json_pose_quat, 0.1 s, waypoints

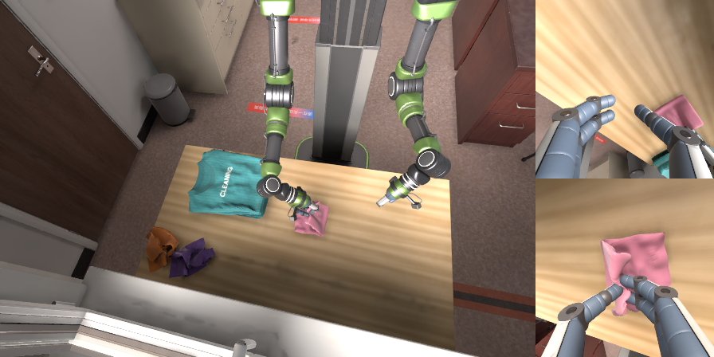R 534 -55 865, 0 34 -94, 0 -94 -34, 0, tips 0 -11 143, 12 2 146, -12 2 145. L 476 216 952, 0 -18 -98, 70 -70 12, 25, tips 0 22 145, 12 -21 146, -12 -20 147. Base. Camera 951 5 2022, -41 -19 -89, -21 97 -11
{"right": {"position": [0.534, -0.055, 0.865], "rotation": [0.170, -0.985, 0.001, -0.002], "gripper": 0.000, "thumb": [0.000, -0.011, 0.143], "index": [0.012, 0.002, 0.146], "middle": [-0.012, 0.002, 0.145]}, "left": {"position": [0.476, 0.216, 0.952], "rotation": [0.082, 0.921, 0.380, -0.034], "gripper": 0.025, "thumb": [0.000, 0.022, 0.145], "index": [0.012, -0.021, 0.146], "middle": [-0.012, -0.020, 0.147]}, "base": [0.000, 0.000, 0.000]}

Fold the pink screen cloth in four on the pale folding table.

{"right": {"position": [0.536, -0.078, 0.841], "rotation": [0.236, -0.972, 0.001, -0.001], "gripper": 0.001, "thumb": [0.000, 0.016, 0.128], "index": [0.012, -0.019, 0.133], "middle": [-0.012, -0.019, 0.133]}, "left": {"position": [0.477, 0.215, 0.952], "rotation": [0.081, 0.922, 0.377, -0.034], "gripper": 0.026, "index": [0.012, -0.020, 0.146]}}
